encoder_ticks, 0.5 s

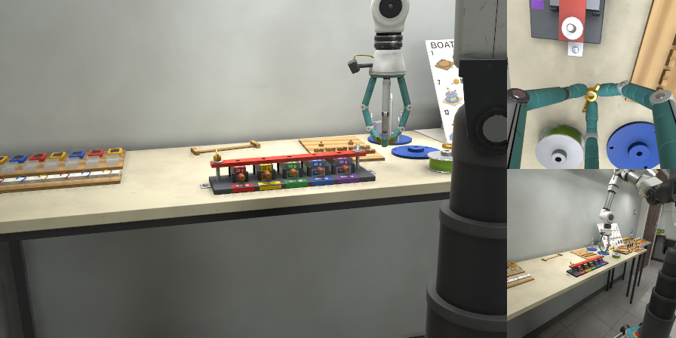R joints -20 127 -47 121 -77 15 -87, 212 -479 65, 0 0 -100, 14 -99 0, 12, tips 0 -12 200, 10 6 199, -11 7 199. Torso joints 420. Base. Camera 25 737 342, 37 -89 -27, -92 -38 -3
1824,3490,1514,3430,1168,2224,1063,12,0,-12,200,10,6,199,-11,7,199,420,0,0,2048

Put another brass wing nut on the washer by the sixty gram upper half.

1734,3566,1699,3478,1147,2256,1165,0,0,-4,197,3,1,196,-4,0,196,419,0,0,2048
